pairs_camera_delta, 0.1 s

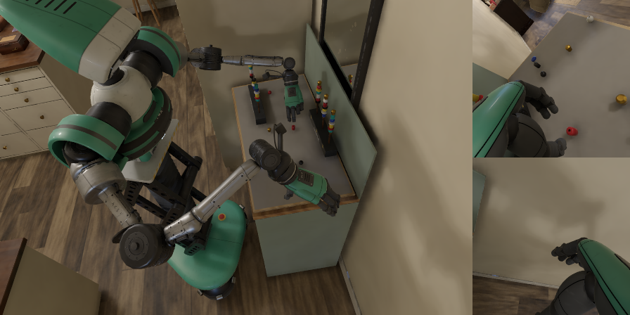R 193 109 783, 14 60 78, 96 10 -25, 96, tips 15 -12 123, 21 106 124, 4 106 125, -13 107 122, -28 104 102. L 245 -189 1332, 22 60 77, 3 -79 61, 37, tips 15 -20 124, 24 -72 125, 6 -72 125, -10 -41 66, -21 -39 59. Base. Camera 1865, -14 -60 -78

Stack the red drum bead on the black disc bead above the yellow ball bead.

R: position x=+0 y=+0 z=+0 | L: position x=+12 y=+23 z=+22 rotation rx=+0.7 ry=-2.2 rz=+2.2 grip=+1 thumb thumb_x=+0 thumb_y=+0 thumb_z=+1 index index_x=+0 index_y=-1 index_z=+1 middle middle_x=+0 middle_y=-1 middle_z=+1 ring ring_x=+0 ring_y=+0 ring_z=+0 little little_x=-1 little_y=+1 little_z=+0 | base forward=+0 left=+0 turn_left=+0.0
